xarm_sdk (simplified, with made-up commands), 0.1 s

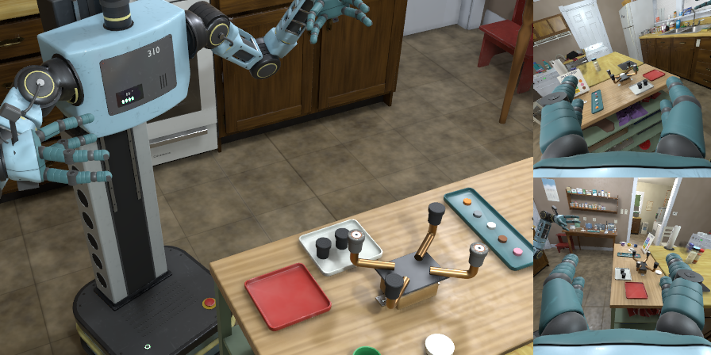R 483 -327 359, 37 93 -7, 93 -37 10, 112, tips 19 -66 131, 19 66 131, -19 66 131, -19 -66 131. L 378 383 302, 79 -61 -8, -61 -74 -29, 112, tips 19 66 131, 19 -66 131, -19 -66 131, -19 66 131. Base. Camera 1286 -716 957, -57 54 -62, 69 72 -1
right.set_servo_cartesian([483.2, -327.4, 359.4, 125.9, -83.2, 122.3])
right.set_gripper_position(850)
right.move_thumb(18.6, -65.8, 131.2)
right.move_index(18.6, 65.7, 131.2)
right.move_middle(-18.6, 65.7, 131.2)
right.move_ring(-18.6, -65.7, 131.2)
left.set_servo_cartesian([377.9, 383.3, 302.0, -105.0, -72.6, -113.6])
left.set_gripper_position(850)
left.move_thumb(18.6, 66.1, 131.0)
left.move_index(18.6, -66.2, 131.0)
left.move_middle(-18.6, -66.2, 131.0)
left.move_ring(-18.6, 66.2, 131.0)
base.move(0.0, 0.0, 0.0)

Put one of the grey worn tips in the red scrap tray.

right.set_servo_cartesian([481.8, -329.1, 359.8, 126.0, -83.2, 122.2])
left.set_servo_cartesian([376.5, 381.7, 302.3, -105.1, -72.6, -113.7])
base.move(4.4, 4.0, -0.2)
